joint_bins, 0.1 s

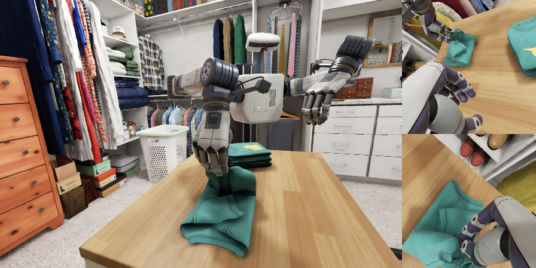R joints 101 63 -99 70 79 -79 49, 603 -518 103, -22 18 -96, 73 -62 -28, 0, tips 15 39 124, 21 51 126, 9 52 125, -12 47 122, -27 49 110. L joints 98 -5 -83 51 113 -70 -37, 574 -183 185, 0 0 -100, 3 100 0, 28, tips 15 -26 124, 21 -69 126, 4 -69 125, -12 -68 121, -28 -71 109. Torso joints 556. Base. Camera 964 -697 282, -92 33 -22, 35 94 -5

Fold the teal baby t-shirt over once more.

125 123 129 117 132 129 120 0 128 128 128 128 128 128 128 128 128 128 128 128 128 128 128 128 128 128 128 128 128 128 75 128 128 128 128 128 128 128 128 128 128 128 128 128 128 128 128 128 128 128
